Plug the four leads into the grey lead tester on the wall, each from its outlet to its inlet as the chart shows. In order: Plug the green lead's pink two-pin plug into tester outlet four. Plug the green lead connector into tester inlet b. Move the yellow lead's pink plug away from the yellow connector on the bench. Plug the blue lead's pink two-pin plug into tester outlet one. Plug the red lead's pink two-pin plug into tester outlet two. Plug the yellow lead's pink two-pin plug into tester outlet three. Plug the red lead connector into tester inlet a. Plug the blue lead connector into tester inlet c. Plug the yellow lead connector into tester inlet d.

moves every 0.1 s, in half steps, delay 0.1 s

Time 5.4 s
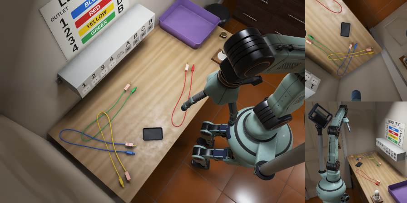C567 R549651311500600500468500405142t500418647i571541647m429541647e622631334

hold
B501501500
B503505500
B506511500
B510516500
B513521500
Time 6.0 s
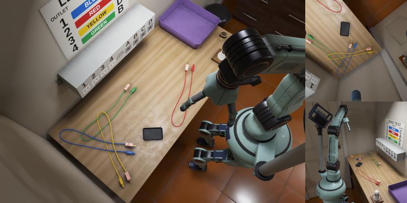C567 R547651309499600500468500405142t500418647i571541647m429541647e618631330

B515525499
B517529499
B519532499
B520534500
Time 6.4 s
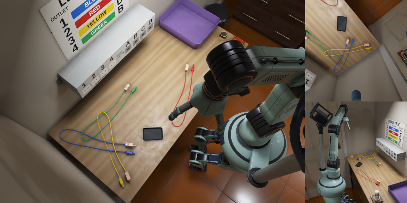C567 R537651301500600500468500405142t500418647i571541647m429541647e608631321

B521536500
B522536500
B522536499
B521535499
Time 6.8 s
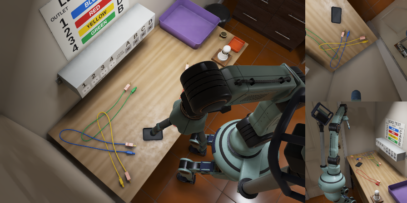C567 R521651287500600500468500405142t500418647i571541647m429541647e594631309

B520535499
B519533500
B517529500
B515525500
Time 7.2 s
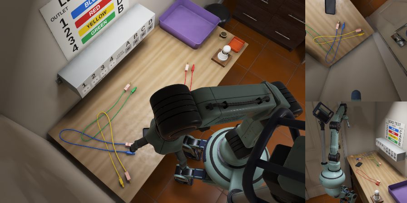C567 R508651276500600500468500405142t500418647i571541647m429541647e581631298

B512520499
B510516499
B507511500
B504506500
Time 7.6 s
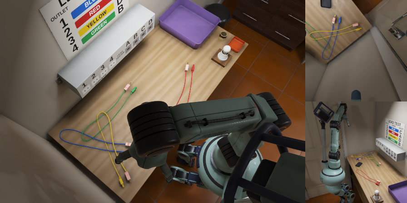C567 R502651271500600500468500405142t500418647i571541647m429541647e575631293

hold
hold
hold
hold
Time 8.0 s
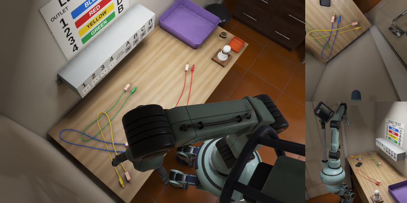C567 R502651271500600500468500405142t500418647i571541647m429541647e574631293

hold
R495514509502502500500t500512500i490494500m510494500
R489532521506502501500
R483552534510504501500t500511500i491495500m509495500
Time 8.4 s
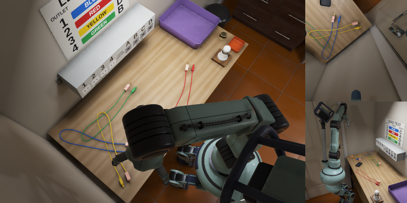C567 R501653272500600501467501406135t500424647i566538647m434538647e575631293

R477570545514504500500t500507499i491495499m509495499
R471584559517506496500t500506500i491495500m509495500
R468594566521506495500t500505500i491495500m509495500
R466596570523508491500t500506500i490494500m510494500
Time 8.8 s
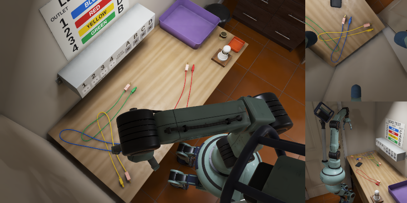C567 R495669283502599512464512408111t500435647i554531647m446531647e576631294

R465596572524508489500t500507500i490494500m510494500
R465596572524508487500t500508500i490494500m510494500
R465596574524508485500t500508500i490494500m510494500
R465594574525508483500t500508500i490494500m510494500
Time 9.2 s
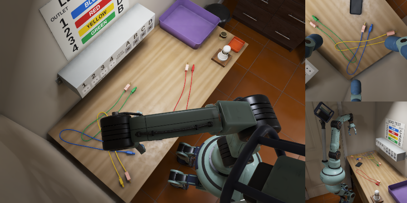C567 R488690300512595528461531413088t500443647i543525647m457525647e566634293

R467596574525506483500t500508500i489494500m510494500
R469596576524506485500t500508500i489494500m511494500
R471596577524506485500t500511500i489494500m511494500
R471596579524506485500t500512500i489494500m511494500
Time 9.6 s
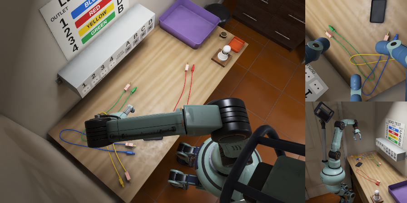C567 R482711317525587543461550422063t500453647i531518647m469518647e550640293

R471596579527506484500t500512500i495497500m505497500
R471596579526506486500t500512500i495497500m505497500
R473596579524504485500t500513500m503498500
R474594579524504485500t500503499i494496498m506497498
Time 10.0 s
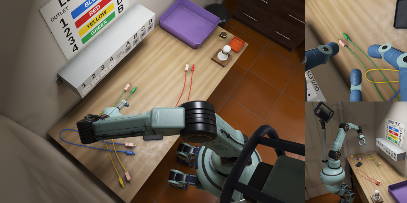C567 R476732334537574557465567435041t500468647i523513647m477513647e531653296

R476594579524504487500t500510496i484491493m516491493
R478596582526504488500t500505499i495497498m505497498
R480594584524502487500t500514496i487493494m513493494
R482594586524502489500t500499502i508505503m492505503
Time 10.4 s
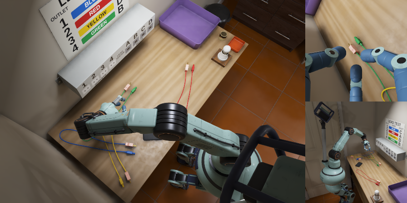C567 R472752352546558567472581449019t500478645i513507643m487507643e516673302

R483592589524504489500
R484586587520504491500
R486582587517502494500i505503502
R489566575515502496500m498501501
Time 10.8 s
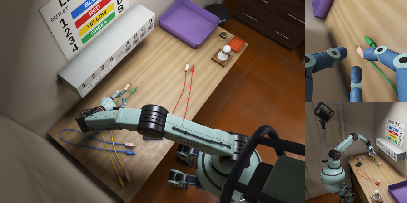C567 R468773373553543573477590464030t500476646i520512646m480512646e506697311

R493552562510502497500
R493538546
R496524530504500501500
R498510514
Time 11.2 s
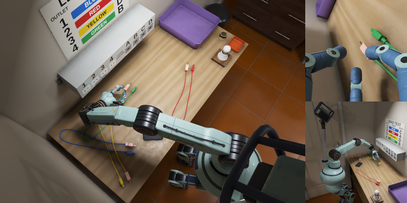C567 R467781384555538574478592469032t500476647i520512646m479512646e504712316

hold
R500500500
hold
R500502500500500502500
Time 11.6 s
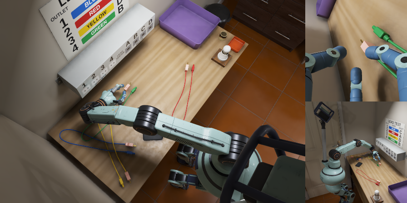C567 R467782385555538575478593469032t500476647i520512646m479512646e504712316

R503508505497498504500
R510518512493498505500
R516528516489498508500
R518532519489496508500
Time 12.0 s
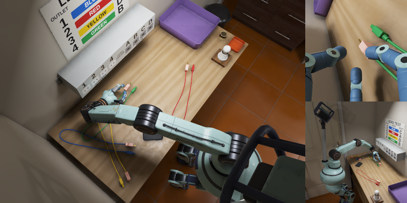C567 R469785386553542574476591466032t500476647i520512646m479512646e505709318

R519532521491496507500
R517530521493498505500
R515524520
R512516518
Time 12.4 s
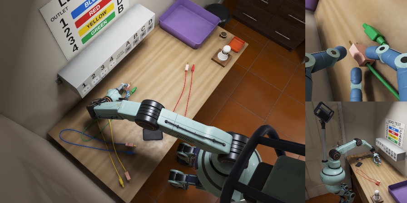C567 R473791391549549572472587460032t500476647i520512646m479512646e507708322

R508510513
R505508507
hold
Ri501500500
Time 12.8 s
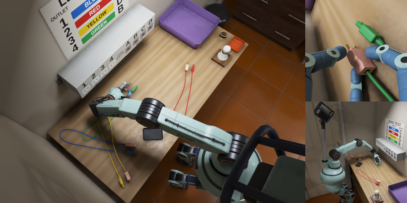C567 R474794393549549572472587460032t500476647i520512646m479512646e507709323

Rt500506500i495497500m505497500
Rt500512500i490494500m510494500
Rt500512500m510494500
Rt500503499i495498498m505497498
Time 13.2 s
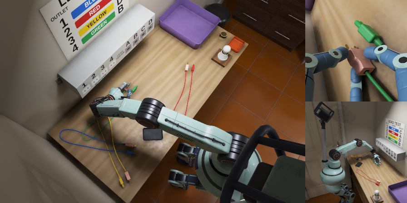C567 R474794393549549572472587460019t500484647i515508647m484509647e507709323

Rt500512494i484491491m516491491
Rt500522487i472485481m528484481
Rt500527485i468482476m532482476
Rt500525485
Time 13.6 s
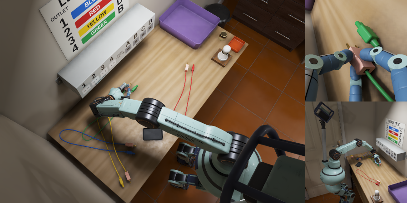C567 R474793393549549572472587460011t500488646i513506646m487506646e507709323

hold
hold
hold
R502494500
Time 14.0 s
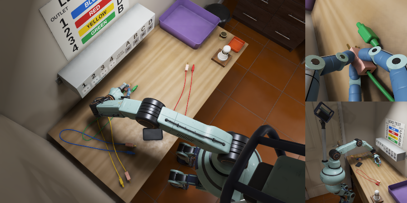C567 R474793393549549572472587460010t500489645i513505646m487505646e507709323

R504484499498498502500
R514462490495496505500
R523440483492492511500
R524430485482484524500
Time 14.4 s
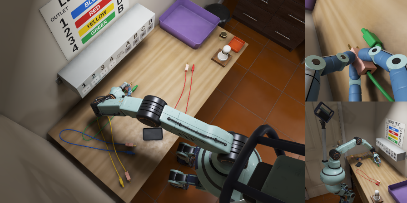C567 R477784391542555572469583454009t500490645i513505646m487505646e510695322

R520428491475478535500
R515432494472476540500
R511438495470474542500
R511442495472472542500
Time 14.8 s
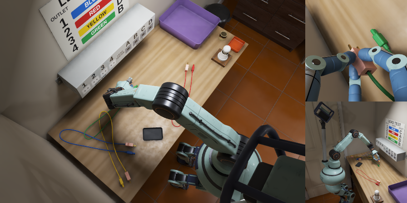C567 R479772389513575565459563435009t500491645i513505646m487505646e527665320

R510444497475472545500
R508446497479472546500
R507448497481472546500
R507448495485470548500
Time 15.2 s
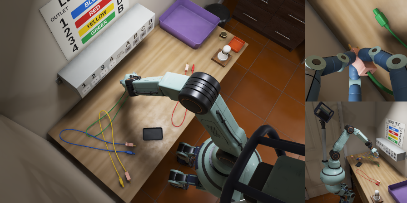C567 R480759388469582548459534416009t500491644i513505646m487505646e546648318

R509452495489472549500
R509458493491474547500
R507460493493474549500
R507462491497476550500
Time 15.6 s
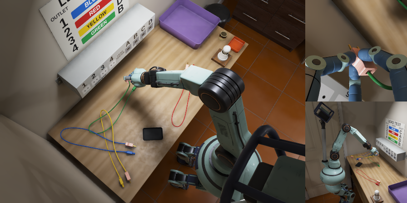C567 R481749386433566534467515407008t500491644i513505646m487505646e557642318

R507464491499478548500
R505464491499480548500
R505466491501480551500
R506470489503482551500t500520487i468486476
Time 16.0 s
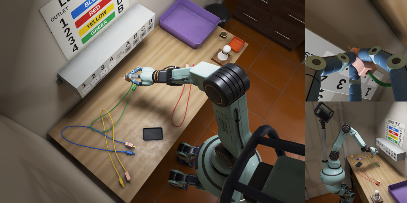C567 R482740383410537523477505403008t500491644i513504646m487505646e560643324

R506474489503484553500
R503480490503484553500
R503488494503486549500
R489494506503492533500
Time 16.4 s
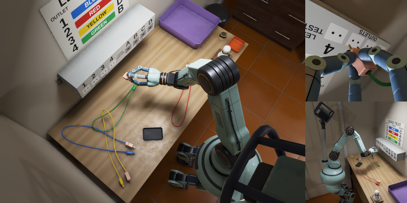C567 R483735381401506515485501401008t500491644i513505646m487505646e556652338

R475500519502496516500
R471502520
R475502517
R486500510
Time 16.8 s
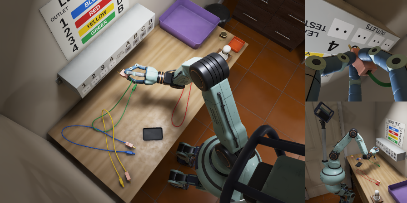C567 R478735385401498513487501401008t500491644i513505646m487505646e553657342

hold
hold
hold
R493500507500502500500
R486500516498504498500
